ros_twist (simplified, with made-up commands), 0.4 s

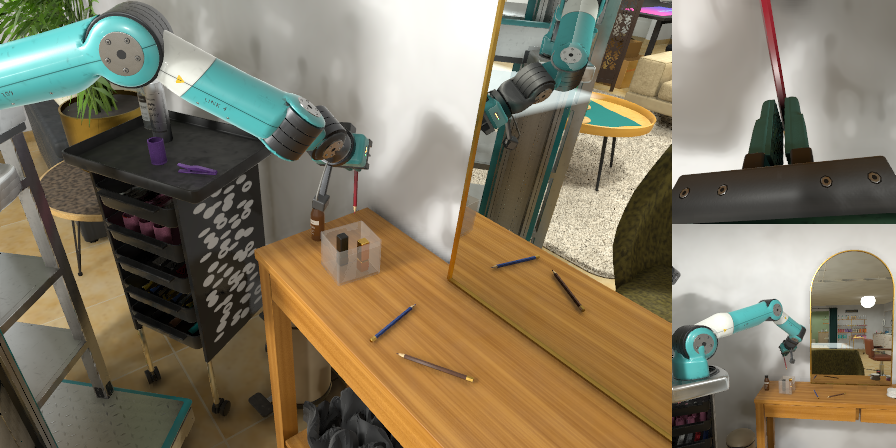R 822 224 246, 19 77 -61, -98 17 -9, 7. Camera 944 -666 688, -15 82 -55, 98 17 0

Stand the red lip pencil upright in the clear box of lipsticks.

twist: {linear: {x: 0.014, y: 0.026, z: -0.052}, angular: {x: 0.28, y: 0.08, z: -0.14}}
gripper: {position: 0.000}
